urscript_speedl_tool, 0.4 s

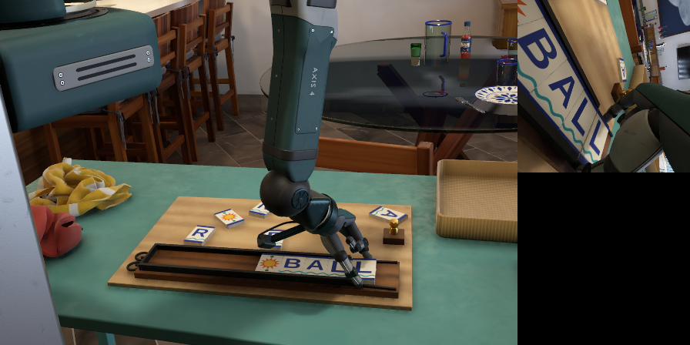R 139 551 861, 47 86 -18, 36 0 93, 45, tips 15 6 124, 15 88 125, 7 44 66. Base. Camera 590, -3 39 92, 100 7 0

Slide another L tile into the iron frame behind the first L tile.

speedl(in_tool([0.000, 0.000, 0.000, 0.00, 0.00, 0.00]), a=5)
rq_move(127)
set_thumb([-0.002, -0.023, 0.000])
set_index([-0.001, 0.023, -0.001])
set_middle([0.000, 0.000, 0.000])
set_base([0.000, 0.000, 0.000])
